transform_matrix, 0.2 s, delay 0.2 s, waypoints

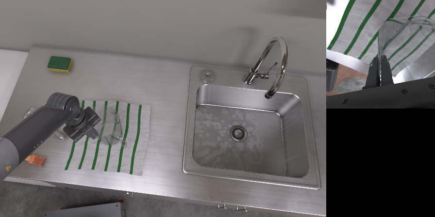R 432 -253 124, -7 -14 -99, 62 -78 7, 5. Camera 118 -463 995, 41 -6 -91, -12 -99 1
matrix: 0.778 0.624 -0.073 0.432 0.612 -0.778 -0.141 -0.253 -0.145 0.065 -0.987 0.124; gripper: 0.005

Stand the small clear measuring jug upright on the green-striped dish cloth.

matrix: 0.786 0.614 -0.070 0.432 0.601 -0.786 -0.142 -0.253 -0.143 0.069 -0.987 0.110; gripper: 0.000
